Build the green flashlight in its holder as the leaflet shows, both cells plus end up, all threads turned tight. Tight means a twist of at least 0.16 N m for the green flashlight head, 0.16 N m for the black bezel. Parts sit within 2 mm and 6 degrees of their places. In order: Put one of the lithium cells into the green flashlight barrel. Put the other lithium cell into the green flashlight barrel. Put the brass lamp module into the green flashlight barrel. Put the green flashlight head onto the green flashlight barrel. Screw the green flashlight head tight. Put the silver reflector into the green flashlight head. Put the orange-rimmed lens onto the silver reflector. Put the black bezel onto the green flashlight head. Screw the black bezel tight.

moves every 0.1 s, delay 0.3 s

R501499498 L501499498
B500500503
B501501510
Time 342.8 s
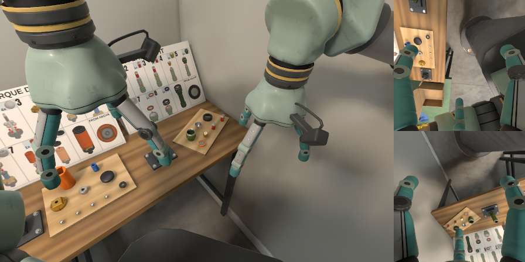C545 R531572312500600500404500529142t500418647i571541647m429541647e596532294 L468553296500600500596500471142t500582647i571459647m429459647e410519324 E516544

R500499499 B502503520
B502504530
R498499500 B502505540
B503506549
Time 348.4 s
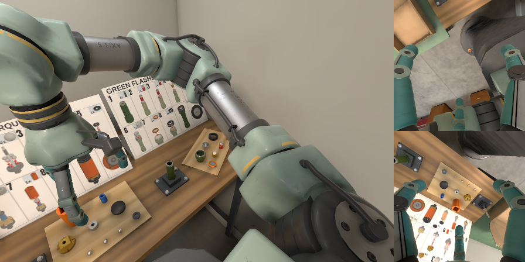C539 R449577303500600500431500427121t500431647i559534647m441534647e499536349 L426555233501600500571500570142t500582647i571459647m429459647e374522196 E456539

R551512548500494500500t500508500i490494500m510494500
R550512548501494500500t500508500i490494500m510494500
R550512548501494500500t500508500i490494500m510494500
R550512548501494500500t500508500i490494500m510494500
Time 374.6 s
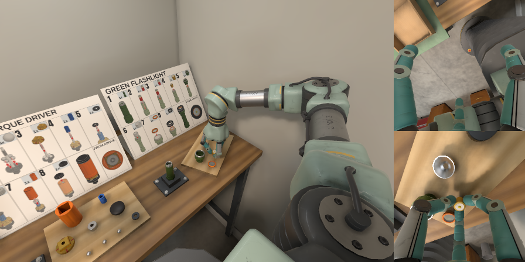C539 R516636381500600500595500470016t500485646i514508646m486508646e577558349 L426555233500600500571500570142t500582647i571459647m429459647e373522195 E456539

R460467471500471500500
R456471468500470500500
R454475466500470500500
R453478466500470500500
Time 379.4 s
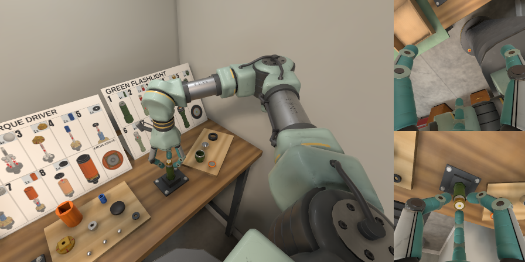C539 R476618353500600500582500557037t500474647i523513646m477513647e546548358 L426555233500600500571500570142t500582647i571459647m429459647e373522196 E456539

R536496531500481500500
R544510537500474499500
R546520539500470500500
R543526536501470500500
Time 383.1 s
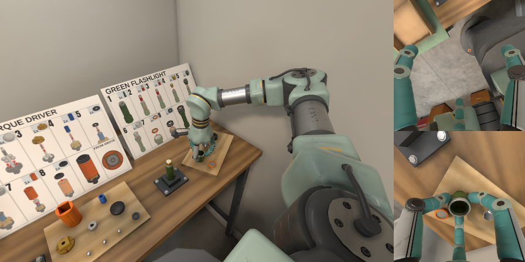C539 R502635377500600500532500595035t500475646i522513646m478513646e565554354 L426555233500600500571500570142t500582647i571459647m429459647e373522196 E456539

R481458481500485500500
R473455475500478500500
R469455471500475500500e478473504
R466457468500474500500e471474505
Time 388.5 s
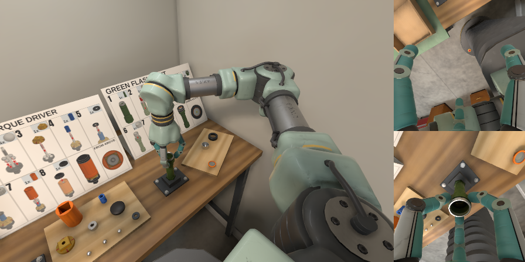C539 R476614353500600500584500447035t500475646i523512646m478513646e546553358 L426555233500600500571500570142t500582647i571459647m429459647e373522196 E456539

R501500499500573500500
R501500499500573500500
R500500498500573500500
R501500498500573500500
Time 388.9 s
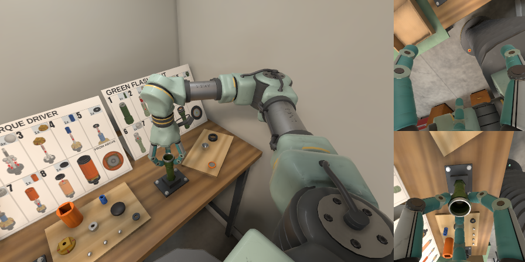C539 R476615353500600500504500400035t500475646i523512646m478513646e546557358 L426556233500600500571500570142t500582647i571459647m429459647e373523196 E456539

R501500498500573500500
R501500499500573500500
R500500499500574500500
R500500499500561500500e497511500
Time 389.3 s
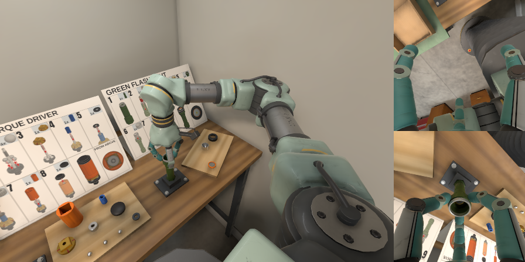C539 R476615353500600500426500432035t500475646i522512646m478513646e546562358 L426556233500600500571500570142t500582647i571459647m429459647e373522196 E456539

R500500499500538500500
hold
hold
hold
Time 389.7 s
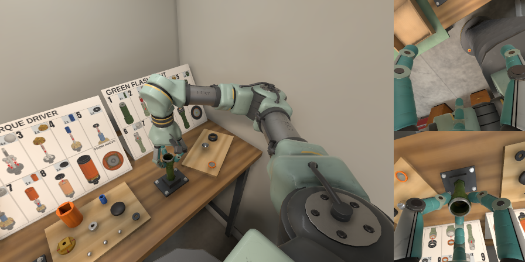C539 R476615353500600500400500505035t500475646i522512646m478513646e545567358 L426556233500600500571500570142t500582647i571459647m429459647e373522196 E456539

hold
R501500499500501500500t500505499i493497498m506496498
R501500499500502500500t500501500i499500500m501500500
R501500499500500500500t500498500i501501500m499501500
R501500499500493500500t500497500i502501500m498501500
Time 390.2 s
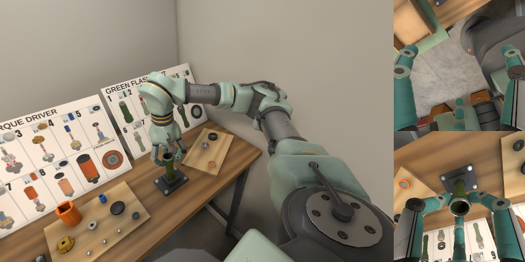C539 R476614353500600500401500513035t500475646i522512646m478513646e545566358 L426555233500600500571500570142t500582647i571459647m429459647e373522196 E456539

R501500499500473500500t500496500i503502500m497502500
R500498499500452500500i503502500m497502500
R500497499500437501500t500497500m498501500
R500497498500431500500
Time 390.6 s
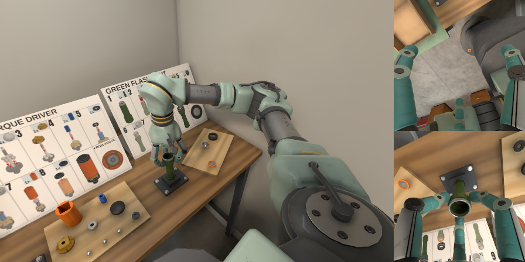C539 R476614353500600500400500510040t500472647i524513647m476514647e545566358 L426555233500600500571500570142t500582647i571459647m429459647e373522196 E456539

R501498499500430500500m499500500
R500498499500430500500
R500498499500430500500
R500498499500430500500
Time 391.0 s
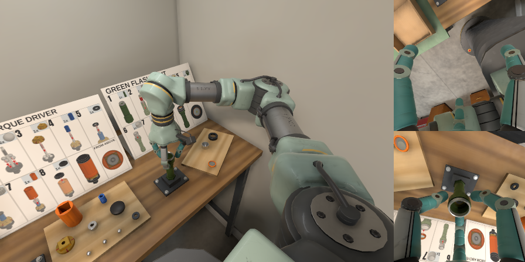C539 R476614353500600500419500442046t500469647i527515647m474516647e546562358 L426555233500600500571500570142t500582647i571459647m429459647e373522196 E456539

R501499499500429500500
R501499499500429500500
R501498499500429501500
R500498499500430501500
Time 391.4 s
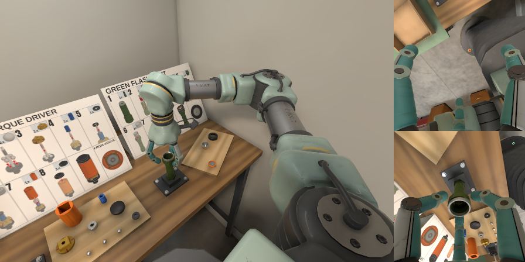C539 R476614353500600500488500401046t500469647i527515647m473516647e546557358 L426555233500600500571500570142t500582647i571459647m429459647e373522196 E456539

R500498498500430500500
R500499499501430500500
R501499499501430500500
R501499499500429500500
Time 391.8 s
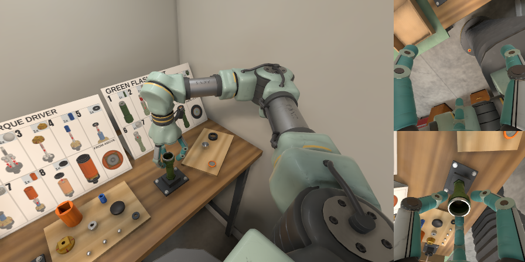C539 R476614353500600500566500425046t500469647i527515647m473516647e546554358 L426555233500600500571500570142t500582647i571459647m429459647e373522196 E456539

R501498499500429500500
R500498499500430500500
R500498499500430500500
R500499498500430500500
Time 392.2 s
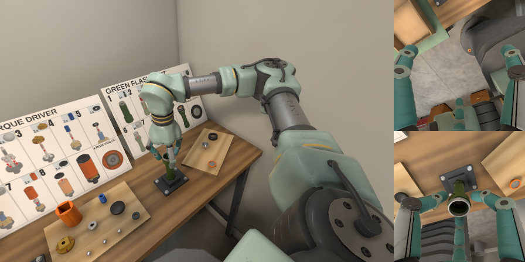C539 R476614353500600500600500498046t500469647i527515647m473516647e546550358 L426555233500600500571500570142t500582647i571459647m429459647e373522196 E456539

R500499499500429500500e497487499
R501499499500429500500
R501498499500430500500
R501498499500433500500t500505500i496498500m504498500
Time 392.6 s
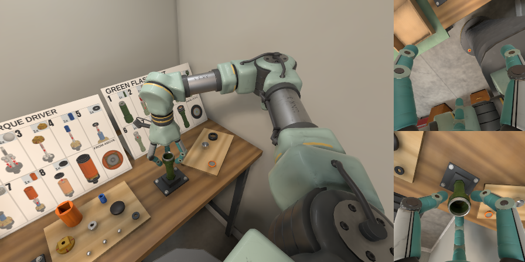C539 R476614353500600500569500573046t500469647i527515647m473516647e546547358 L426555233500600500571500570142t500582647i571459647m429459647e373522196 E456539

R500498499500450500500t500506500i495498500m504497500
R500499499500470500500t500506500i495498500m504497500
R500499499500487500500t500506500i495497500m504497500
Rt500502499i498499499m502499499
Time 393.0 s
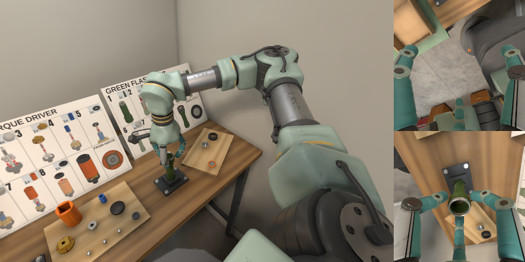C539 R476614353500600500504500600045t500470647i527515647m473516647e545543357 L426555233500600500571500570142t500582647i571459647m429459647e373522196 E456539

Rt500505497i494495497m507497497
Rt500509496i490493495m512494495
Rt500511495i487492494m513493494
Rt500511496
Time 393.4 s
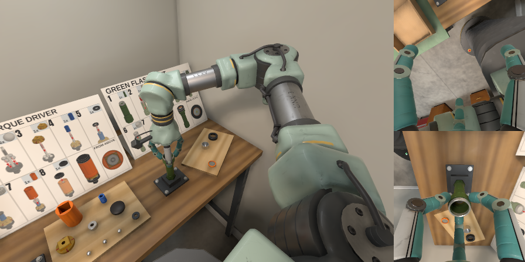C539 R476614353500600500477500597038t500474647i523514647m476513647e545542357 L426555233500600500571500570142t500582647i571459647m429459647e373522196 E456539

R501498499500513500500
R501498499500535500500i488492495
R501498499500557500500
R500498499500568500500
R500498499500572500500
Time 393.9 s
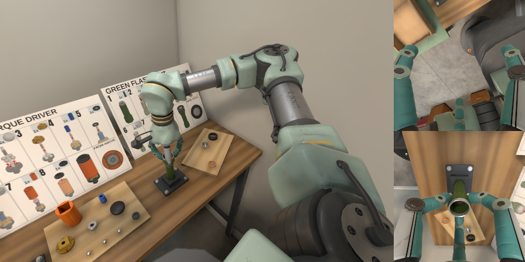C539 R476614353500600500480500598035t500475646i522513646m478513646e545542357 L426554233500600500571500570142t500582647i571459647m429459647e373522196 E456539

R501498499500573500500
R501498499501573500500
R501498498500573500500i486494495m510492496
R500498498500573500500
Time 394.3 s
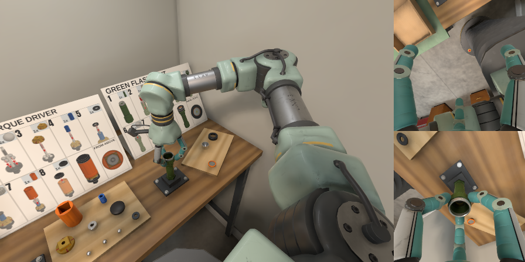C539 R476614353500600499549500587035t500475646i523512646m478514646e545545358 L426554233500600500571500570142t500582647i571459647m429459647e373522196 E456539

R501499498500573500500
R501499499500573500500
R501499499500573500500
R500498499500573500500e499509501
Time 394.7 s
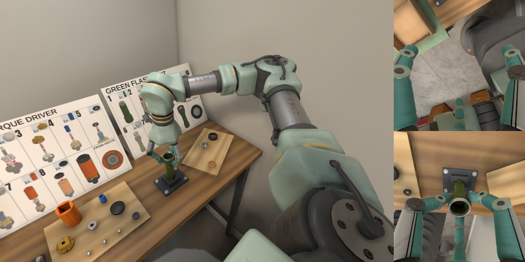C539 R476614353500600500598500519035t500475646i522513646m478513646e546549358 L426554233500600500571500570142t500582647i571459647m429459647e373522196 E456539

R500499499500573500500
R500498499500573500500
R500499498500573500500
R500499498500573500500
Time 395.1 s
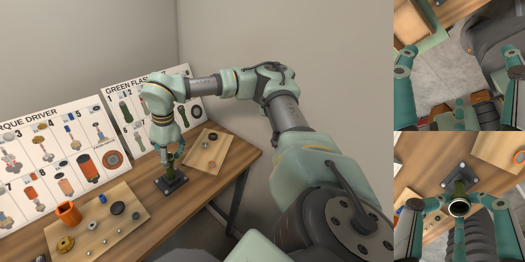C539 R476614353500600500578500438035t500475646i522513646m478513646e546553358 L426555233500600500571500570142t500582647i571459647m429459647e373521196 E456539

R500499498500573500500
R501498499500573500500
R500498499500573500500
R500498499500573500500
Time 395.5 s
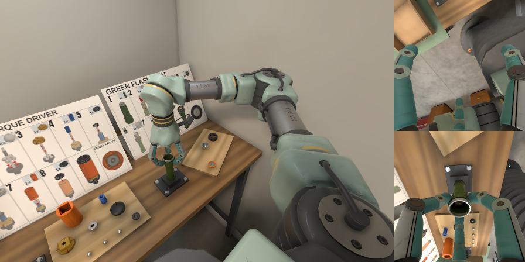C539 R476615353500600500504500400035t500475646i522513646m478513646e546557358 L426555233500600500571500570142t500582647i571459647m429459647e373522196 E456539

R500499499500573500500
R500499499500573500500
R501498499500573500500e497511500
R501498499500560500500
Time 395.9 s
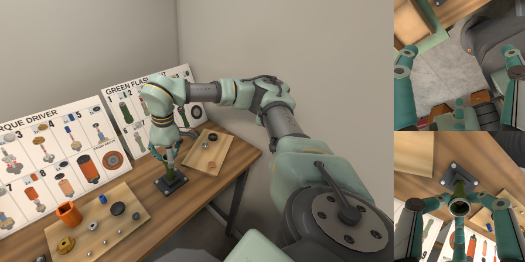C539 R476615353500600500427500432035t500475646i522513647m478513646e546562358 L426555233500600500571500570142t500582647i571459647m429459647e373522196 E456539

R501499499500537500500
R500498499
hold
hold
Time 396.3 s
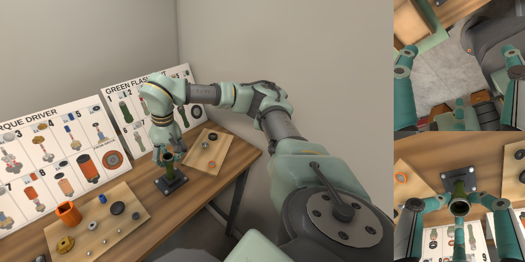C539 R476615353500600500400500509035t500475646i522513647m478513646e545566358 L426555233500600500571500570142t500582647i571459647m429459647e373522196 E456539

Rt500510497i487494494m511491495
Rt500507498i490495496m508493497
R501498499500502500500t500502499i497498499m503498499
Rt500499500i501500500m500501500
